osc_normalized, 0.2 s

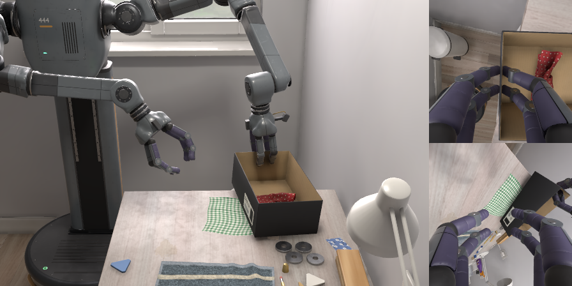R 530 427 924, 17 60 -78, -59 70 40, 44, tips 22 -32 176, 22 31 176, -22 31 176, -22 -31 176. L 368 697 849, -4 11 -99, 98 18 -2, 0, tips 22 9 176, 22 -8 176, -22 -8 175, -22 8 175. Camera 1992 522 1687, -90 0 -43, 1 100 -1

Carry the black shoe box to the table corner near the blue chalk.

[-0.001, 0.101, -0.029, 0.000, 0.000, 0.000, 0.41, 0.000, 0.000, 0.000, 0.000, 0.000, 0.000, 0.000, 0.000, 0.000, 0.000, 0.000, 0.000, 0.030, -0.223, -0.004, -0.010, -0.002, 0.090, 1.00, 0.000, 0.000, 0.000, 0.000, 0.000, 0.000, 0.000, 0.000, 0.000, 0.000, 0.000, 0.000]
